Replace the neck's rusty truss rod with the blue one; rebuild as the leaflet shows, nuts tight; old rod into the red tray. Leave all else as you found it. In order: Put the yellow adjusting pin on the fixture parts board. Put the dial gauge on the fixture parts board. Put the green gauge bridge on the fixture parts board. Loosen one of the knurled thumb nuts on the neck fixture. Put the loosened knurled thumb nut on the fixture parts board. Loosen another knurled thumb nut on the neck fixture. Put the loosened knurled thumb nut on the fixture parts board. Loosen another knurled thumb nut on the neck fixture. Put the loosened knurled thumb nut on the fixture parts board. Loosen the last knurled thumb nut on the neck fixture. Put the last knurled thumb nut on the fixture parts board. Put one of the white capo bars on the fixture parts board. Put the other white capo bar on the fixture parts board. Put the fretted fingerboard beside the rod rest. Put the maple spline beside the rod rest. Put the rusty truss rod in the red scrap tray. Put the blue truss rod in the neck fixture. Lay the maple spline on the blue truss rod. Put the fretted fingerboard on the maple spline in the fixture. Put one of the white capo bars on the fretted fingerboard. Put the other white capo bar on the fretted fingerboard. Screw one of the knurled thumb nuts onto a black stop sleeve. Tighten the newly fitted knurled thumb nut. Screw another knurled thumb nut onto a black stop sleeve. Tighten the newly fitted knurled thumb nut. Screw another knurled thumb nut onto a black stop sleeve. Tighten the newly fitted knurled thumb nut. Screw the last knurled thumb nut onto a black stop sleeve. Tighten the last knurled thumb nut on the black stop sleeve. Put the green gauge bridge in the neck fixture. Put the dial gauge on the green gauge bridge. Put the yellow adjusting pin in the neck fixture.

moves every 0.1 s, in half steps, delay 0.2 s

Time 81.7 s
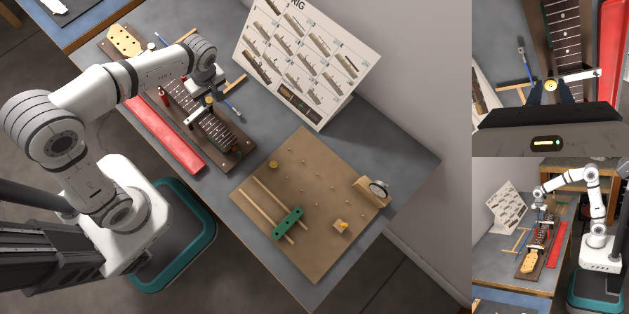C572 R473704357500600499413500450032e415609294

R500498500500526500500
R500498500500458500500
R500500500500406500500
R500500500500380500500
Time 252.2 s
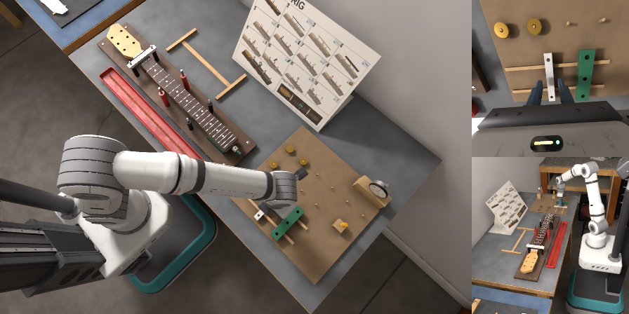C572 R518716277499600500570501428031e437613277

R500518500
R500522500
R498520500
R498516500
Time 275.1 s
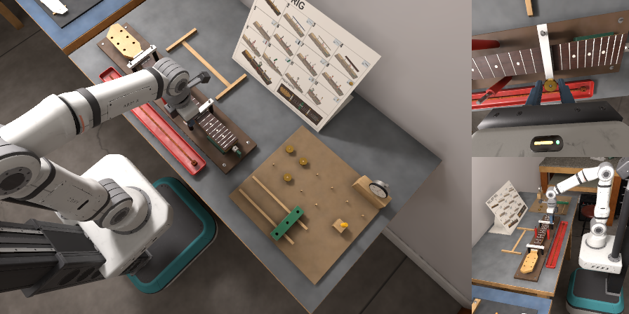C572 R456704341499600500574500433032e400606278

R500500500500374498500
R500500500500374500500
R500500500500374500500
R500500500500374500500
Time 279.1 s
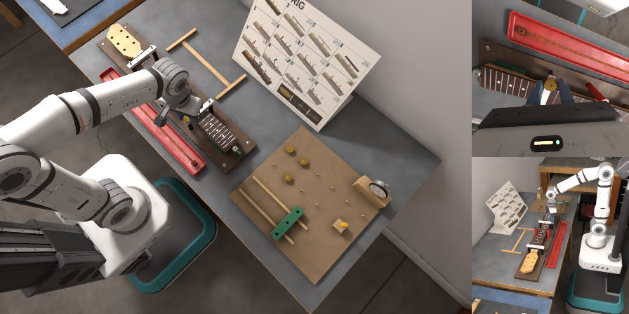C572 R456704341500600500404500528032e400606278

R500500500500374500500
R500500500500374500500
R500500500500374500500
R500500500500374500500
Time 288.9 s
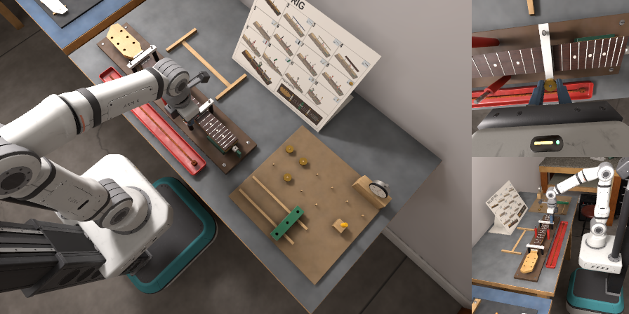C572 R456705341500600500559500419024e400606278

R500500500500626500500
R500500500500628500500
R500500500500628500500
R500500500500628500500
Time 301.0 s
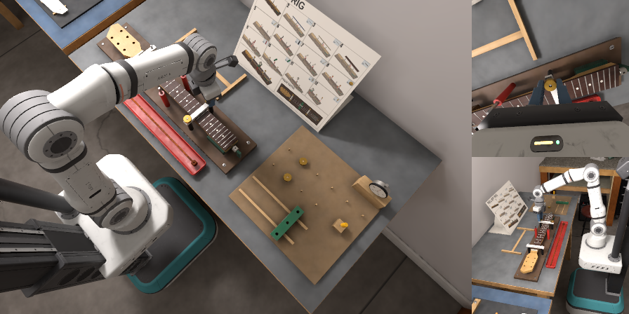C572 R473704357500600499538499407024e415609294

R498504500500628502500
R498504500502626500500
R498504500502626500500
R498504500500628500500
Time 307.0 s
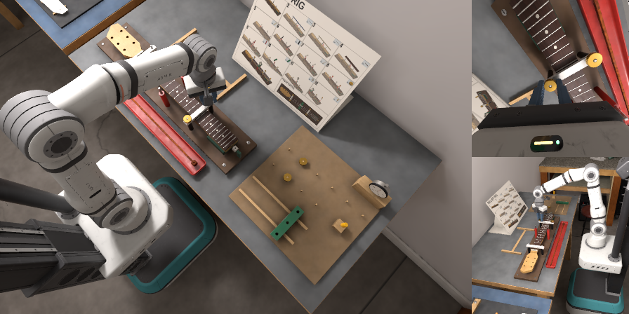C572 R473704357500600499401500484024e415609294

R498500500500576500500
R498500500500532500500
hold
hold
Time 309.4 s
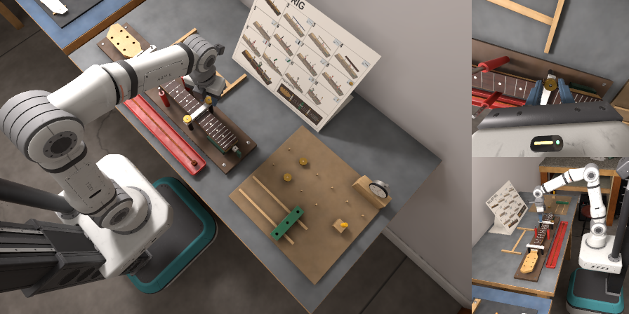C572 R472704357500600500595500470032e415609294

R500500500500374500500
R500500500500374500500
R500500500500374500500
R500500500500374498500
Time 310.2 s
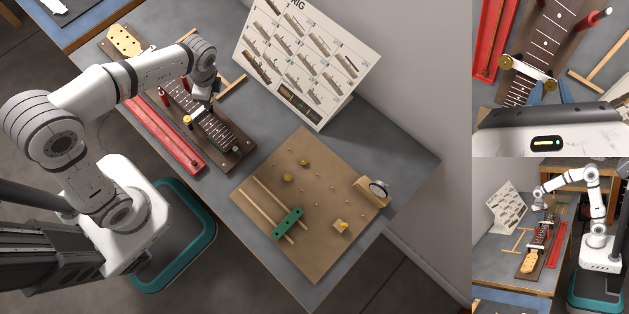C572 R472704357500600499509501600032e415609294

R500500500500542500500
R500500500500594500500
R500500500500622500500
R500500500500626500500
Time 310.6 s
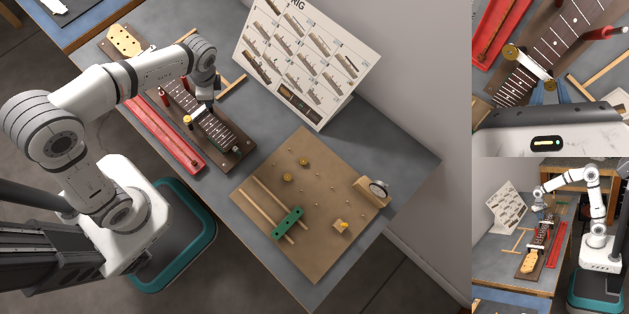C572 R472704357500600499506501600025e415609294

R500500500500626500500
R500500500500626500500
R500500498500628500500
R498500498500628500500
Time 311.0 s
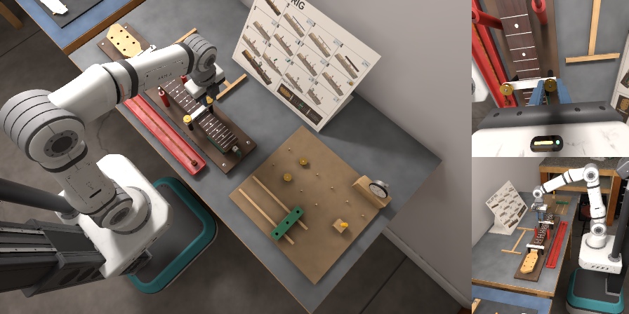C572 R472704357500600499582501558025e415609294

R498500498500626500500
R498500498500626500500
R498500498500626500500
R498500498500628500500
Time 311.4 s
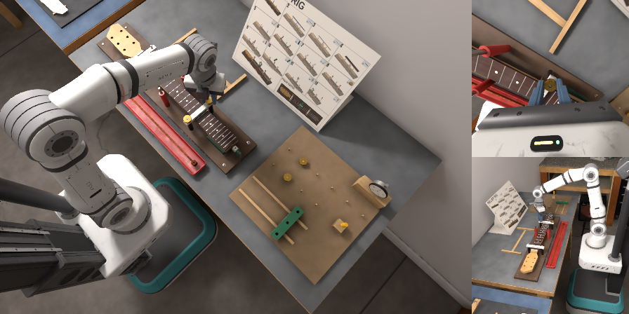C572 R473704357500600499596500472025e415609294

R498500498500628500500
R498500498500626500500
R498500498500626500500
R498500500500626500500
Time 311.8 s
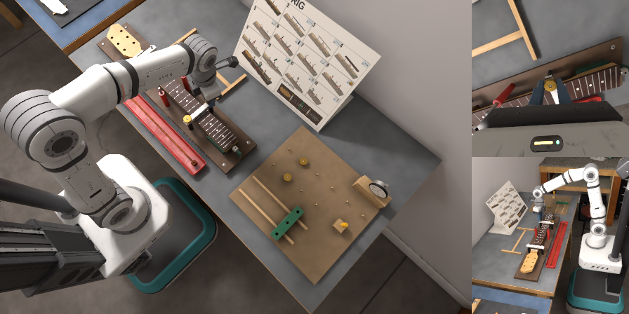C572 R473704357500600499538500407025e415609294

R498500500500626500500
R498500500500626500500
R498500500500628500500
R498500500500628500500
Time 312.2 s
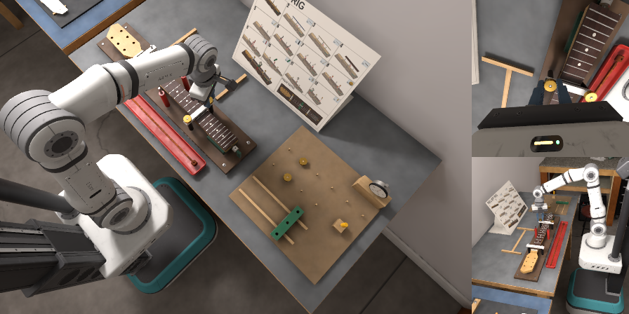C572 R473704357500600500452499412025e415609294

R498500500500626500500
R498500500500626500500
R498500500500626500500
R498500500500618500510
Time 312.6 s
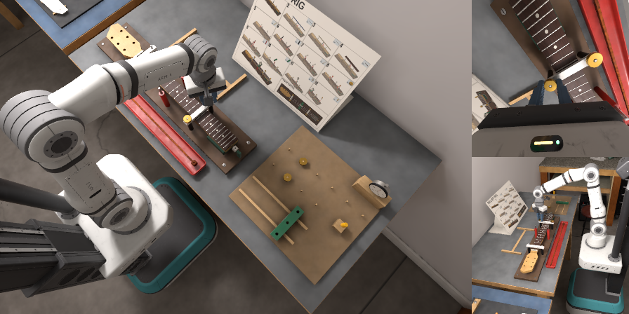C572 R473704357500600500401500483025e415609294

R498500500500578500507
R498500500500526500500
R500498500500460500500
R500498500500406500500
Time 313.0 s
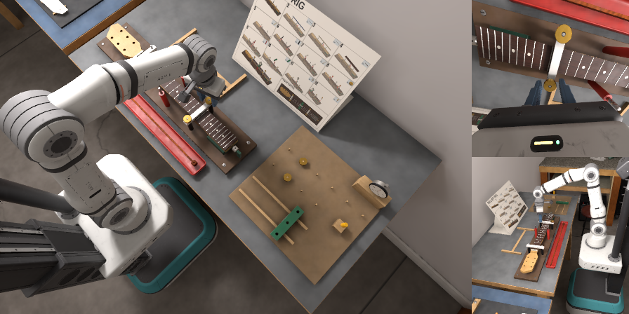C572 R472704357500600499413500549035e415609294

R500500500500378500500
R500500500500374500500
R500500500500374500500
R500500500500374500500
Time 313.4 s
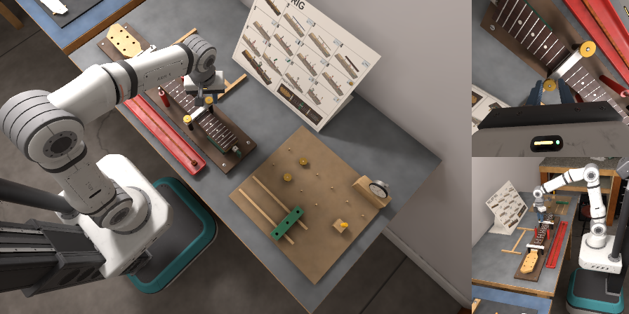C572 R472704357500600499401500486032e415609294

R500500500500374500500
R500500500500374500500
R500498500500374500500
R500498500500372500500
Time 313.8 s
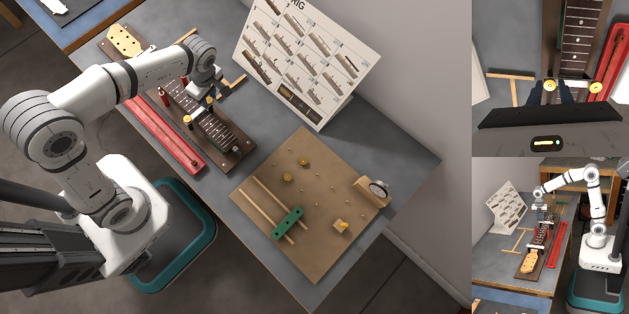C572 R472704357500600500449500414032e415609294

R500500500500372500500
R500500500500374500500
R500500500500374500500
R500500500500374500500
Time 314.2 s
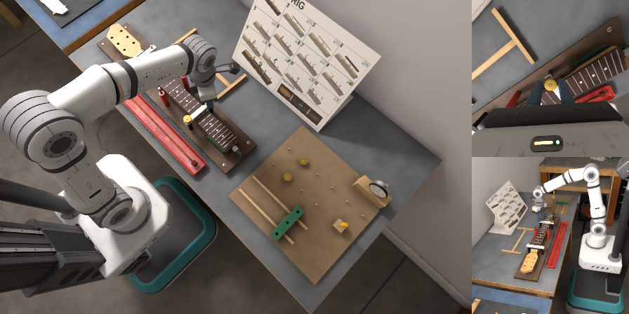C572 R472704357500600500536500407032e415609294

R500500500500374498500
R500500500500374498500
R500498498500374500500
R500500498498374500500
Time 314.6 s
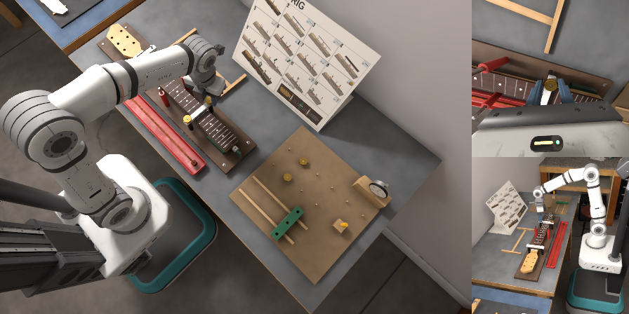C572 R472704357500600500595500469032e415609294

R502500500500372500500
R500500502500372500500
R500500500500374500500
R500500500500374498500
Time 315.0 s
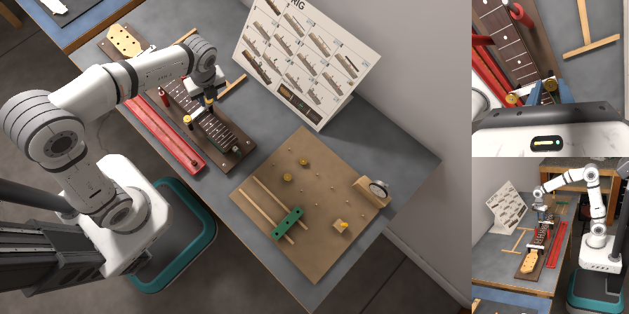C572 R472704357499600500583501555032e415609294

R500500500500374500500
R500498500500382500468
R500500500500422500500
R500500500502466500500
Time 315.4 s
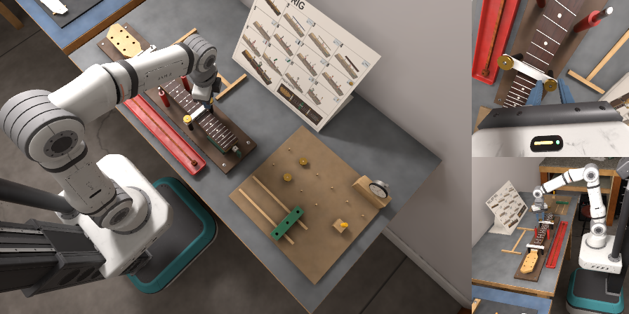C572 R472704357499600499509501600032e415609294

R500500500500492500500
R500500500500498500500
hold
hold
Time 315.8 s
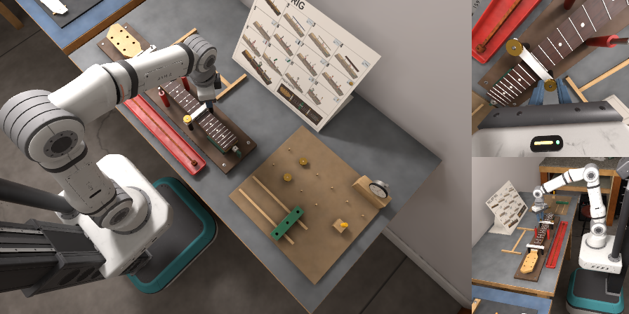C572 R472704357500600499484501599025e415609294

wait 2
R500500500500550500500
R500500500500600500500
R500500500500624500500
R500500500500626500500
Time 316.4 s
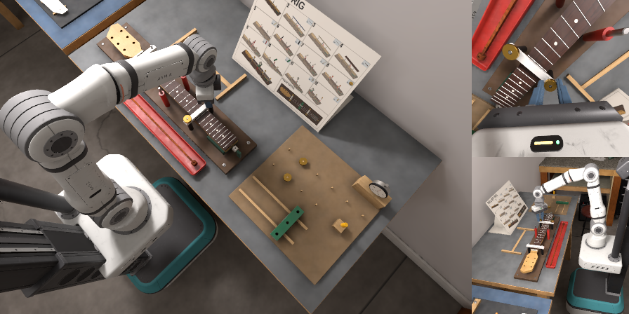C572 R472704357500600499506501600025e415609294

R500500500500626500500
R500500498500628500500
R500500498500628500500
R500500498500626500500
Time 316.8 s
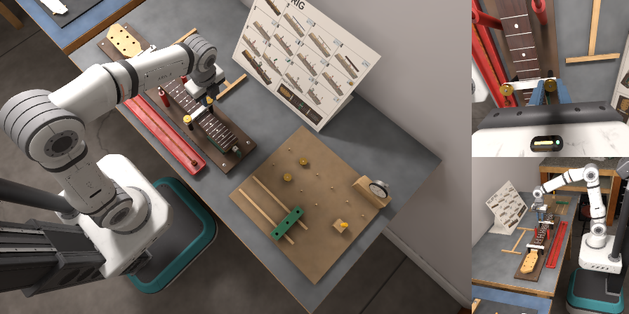C572 R472704357500600499582501558025e415609294

R500500498500626500500
R498500498500626500500
R498500498500626500500
R498500498500626500500
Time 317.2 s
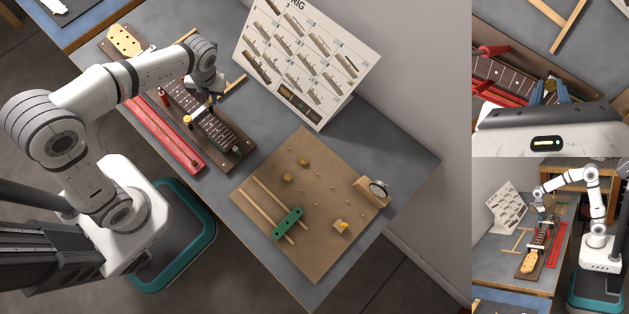C572 R473704357500600499596500472025e415609294

R498500498500628500500
R498500498500628500500
R496500498500626500500
R496500498500626500500
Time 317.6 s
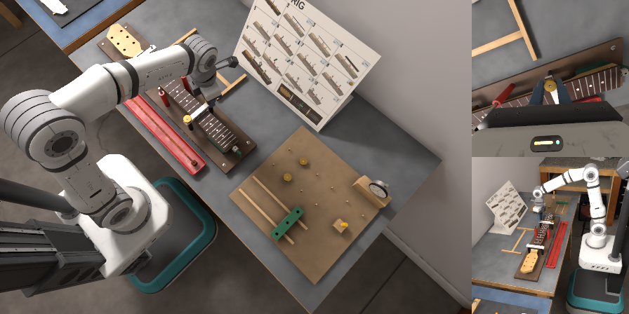C572 R473704357500600500538500407025e415609294

R496500500500626500500
R496500500500626502500
R496500500500626502500
R496500500500628500500
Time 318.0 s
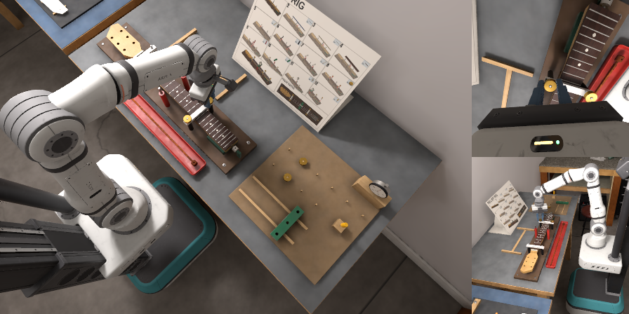C572 R473704357500600499452499412025e415609294

R496500500500628500500
R498500500500626500500
R498500502502626500500
R498500502502618500510
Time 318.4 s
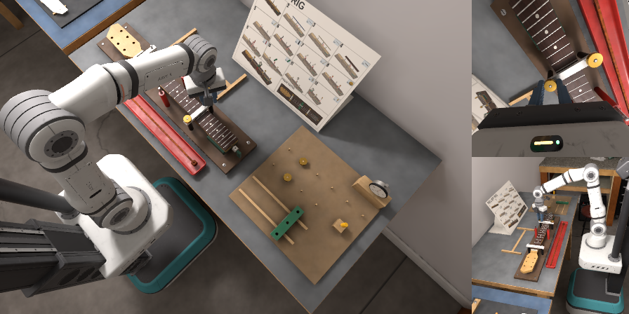C572 R473705357500600499401500484025e415609294

R498500502502578500508
R498500502500526500500
R500500500500460500500
R500498500500406500500
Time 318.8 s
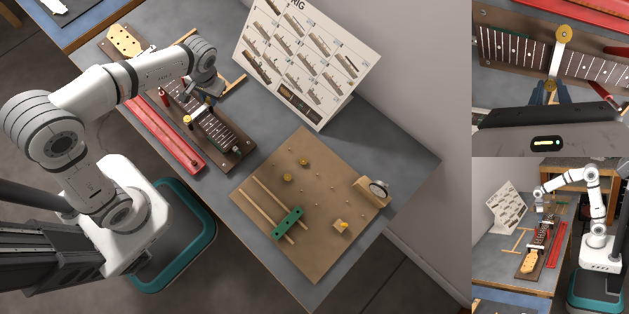C572 R472705357500600499413500549030e415609294

R500498500500378500500
R500500500500374500500
R500500500500374500500
R500500500500374500500
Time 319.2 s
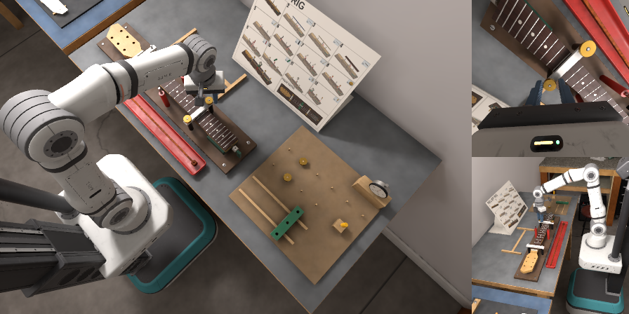C572 R472704357500600499401500486033e415609294

R500500500500372500500
R500500500500372500500
R500500500500374500500
R500498500500374500500
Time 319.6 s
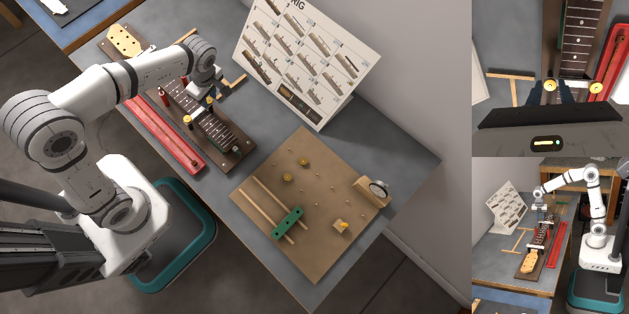C572 R472705357500600500449500414033e415609294

R500500498500374500500
R500500498500374500500
R500500500500374500500
R500498500498374500500
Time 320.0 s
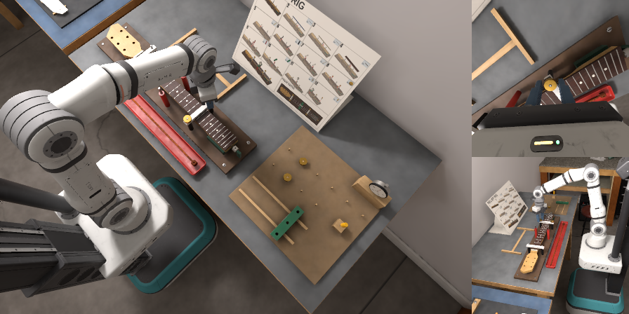C572 R472705357500600500535500406033e415609294

R500500500498374500500
R500500500500372500500
R500500500500372500500
R500500500500374500500
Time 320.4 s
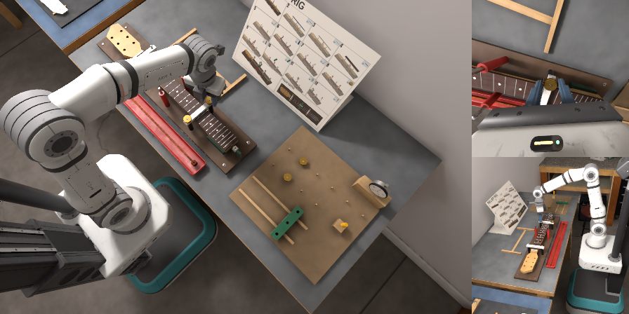C572 R472705357499600499595500469033e415609294

R500500500500374500500
R500500500500374500500
R500498500502374500500
R500500500500374500500
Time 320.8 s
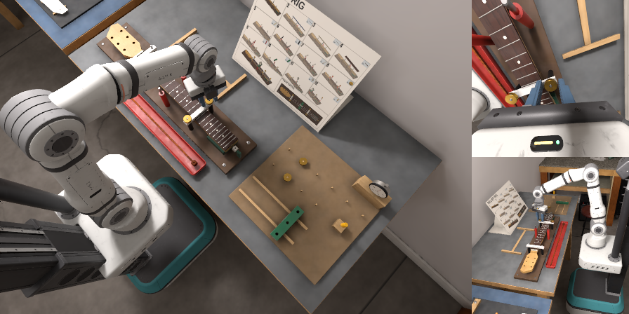C572 R472705357499600499583501555033e415609294

R500500500500374500500
R500500500500374500500
R500498500502374500500
R500500500500380500468
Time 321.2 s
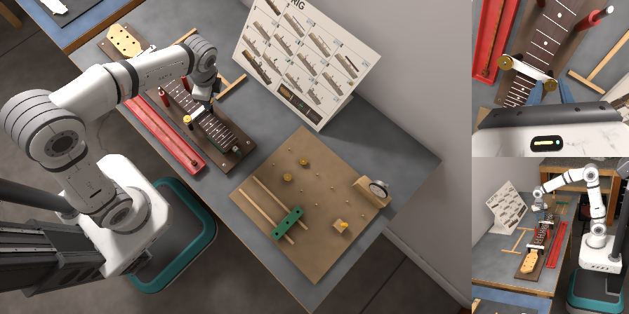C572 R472705357499600499509501600033e415609294

R500500500500420500500
R500500500500474500500
R500498500502542500500
R500498500500594500500
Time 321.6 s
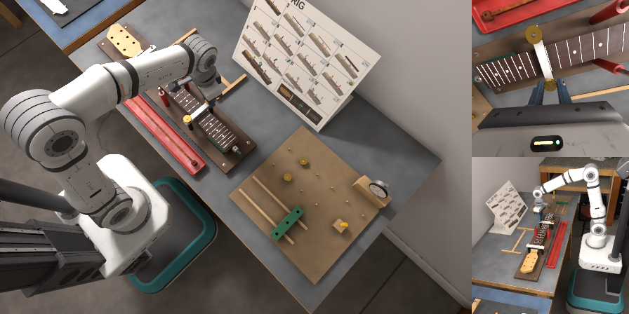C572 R472705357499600499444500583025e415609294

R500498500500622500500
R500498500500628500500
R500500500500626500500
R500500500500626500500
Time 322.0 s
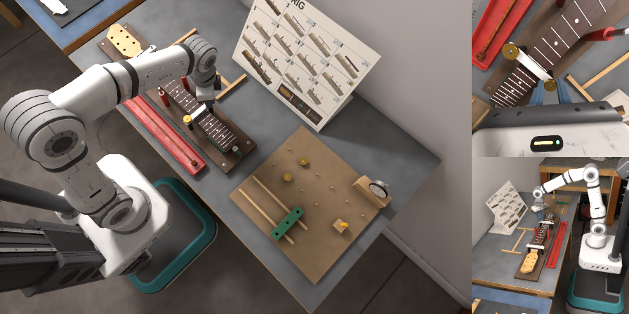C572 R472705357500600499506501600024e415609294

R500498500500626500500
R500498500500626500500
R500498498500626500500
R498498498500628500500
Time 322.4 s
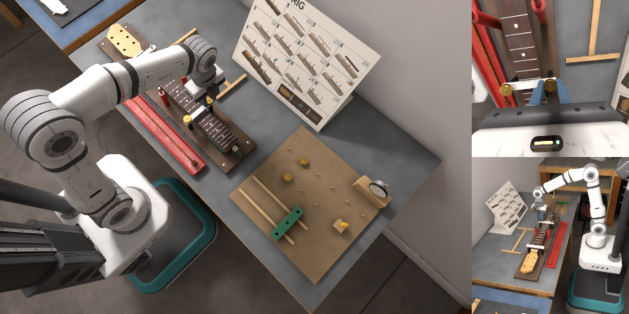C572 R472705357500600500582501558024e415609294

R498498498500628500500
R498500498500626500500
R498500498500626500500
R498500498500626500500
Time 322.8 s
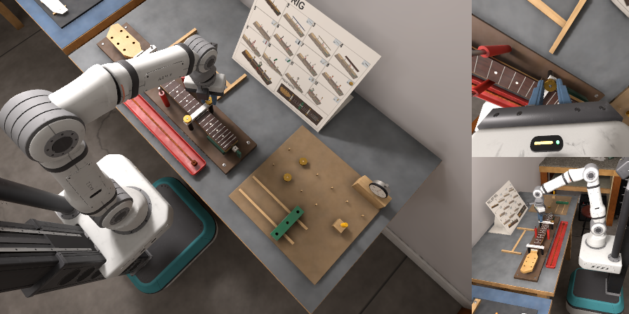C572 R473705357500600500596500472024e415609294

R498500498500626500500
R498498498500628500500
R498498498500628500500
R498500500500626502500
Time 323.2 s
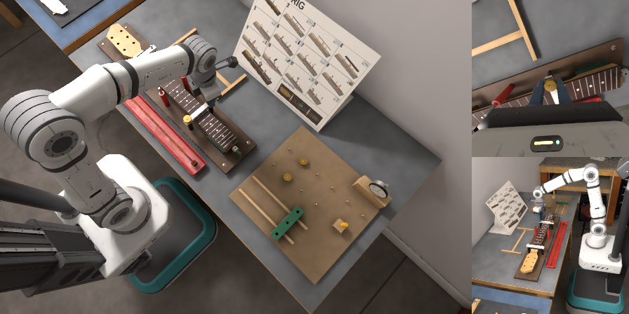C572 R473705357500600500538500408024e415609294

R498500500500626502500
R498500500500628500500
R500500500500630500500
R500500498500630500500
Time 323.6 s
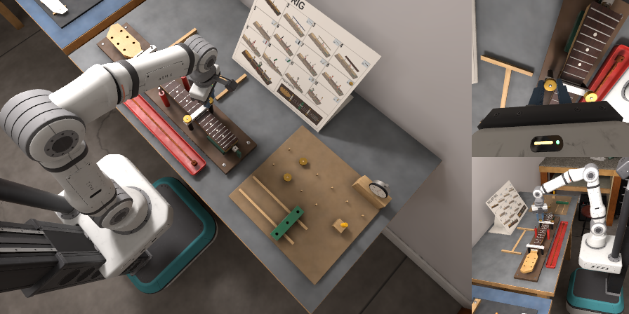C572 R472705357499600499453499412024e415609294

R500500498500630500500
R498500498500628500500
R498500498500630500500
R498500498500620500500
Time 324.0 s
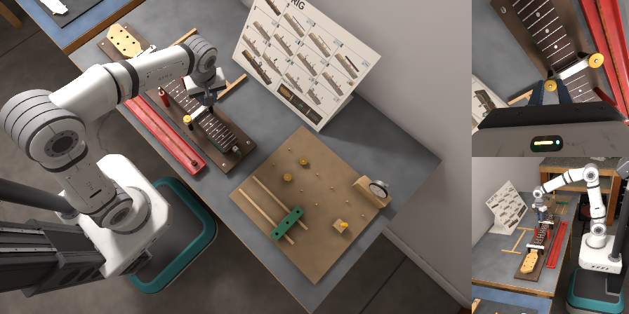C572 R472705357500600500402500482026e415609294

R498500500500580500500
hold
hold
R498500500500502500500
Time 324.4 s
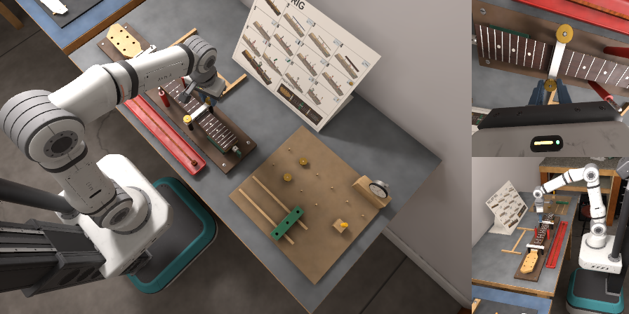C572 R472705357500600500412500548025e415609294

hold
hold
R498498500500502500512
hold
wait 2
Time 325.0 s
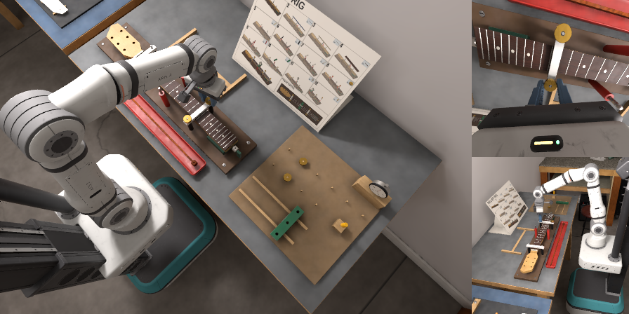C572 R472705357500600500413500549030e415609294

hold
hold
R502482498500496500500
R505468493500490500500
R518462482500472500500
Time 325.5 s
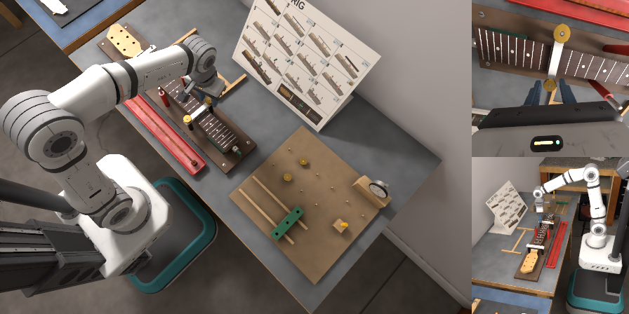C572 R472704357500600499413500549036e415609294

R533470468500450500504
R549488455500428500500
R557506446500416500500
R560516441498408500500
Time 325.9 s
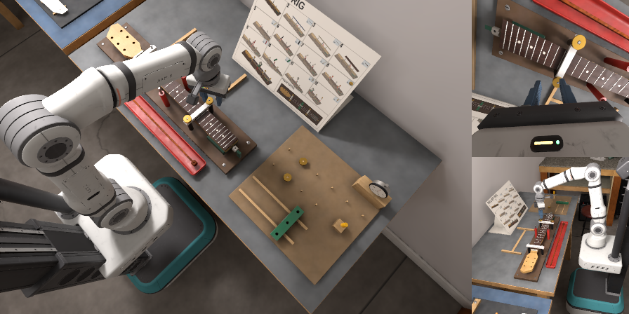C572 R477698353500600500403500525036e414608292

R562518441498406500500
R562516441500406500500
R562516441500406500500
R560516441500406498500
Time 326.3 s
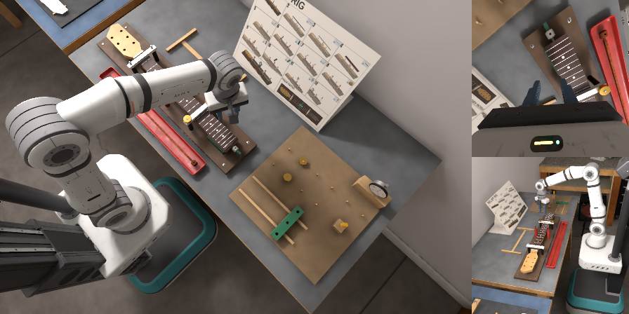C572 R489701341499600500407499462040e418609291

R560516441500406498500
R560516441500406498500
R562516441498406498500
R562516441498406498500
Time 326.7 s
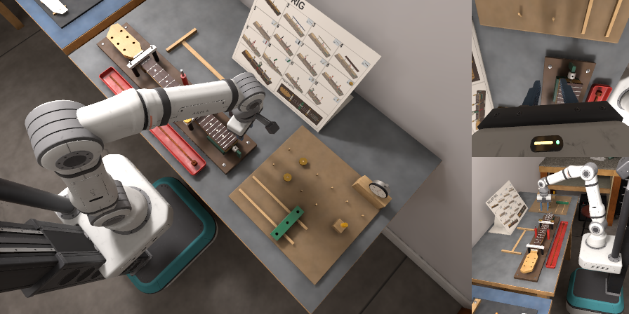C572 R502704329499600500451500413040e424610290

R562516441500406500500
R560518441500406500500
R560516441500406498500
R560516443498406498500
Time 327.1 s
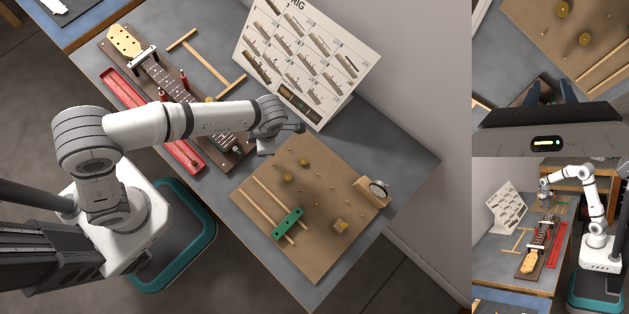C572 R515707317499600500515500401040e433612289

R560518441498408500500
R559520446500412500500
R553522450500420498500
R536528464500442498500
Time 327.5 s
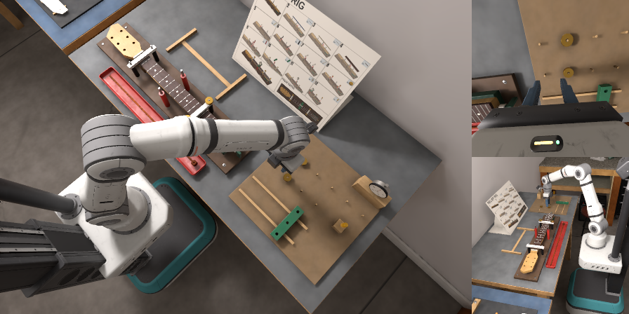C572 R527711305499600500572501431040e442616287

R520530480500468498500
R507520493500488500500
R500506498498496500500
R500500500
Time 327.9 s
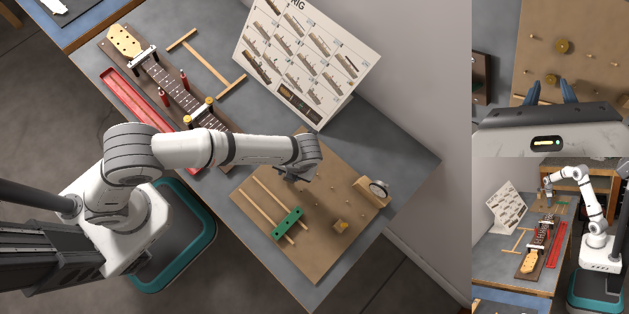C572 R534717299499600500592501460040e450620285

hold
R500502500
R498510500
R498518500
